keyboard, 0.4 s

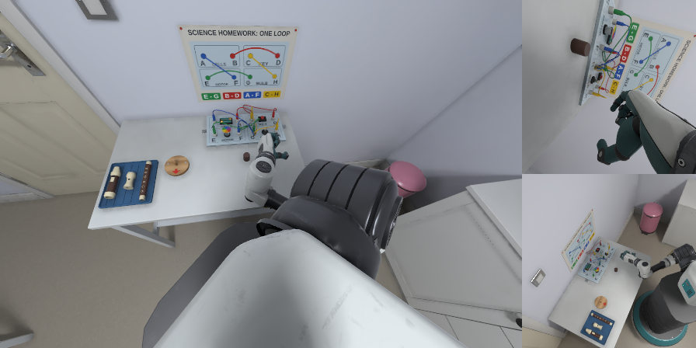R 109 518 423, 75 42 51, -56 -1 83, 39, tips 15 9 115, 16 83 116, 6 43 75, -10 40 66, -21 39 60. Base. Head -52 57. Camera 640, 6 86 50, 100 -7 0

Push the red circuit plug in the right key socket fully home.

> s1 x1
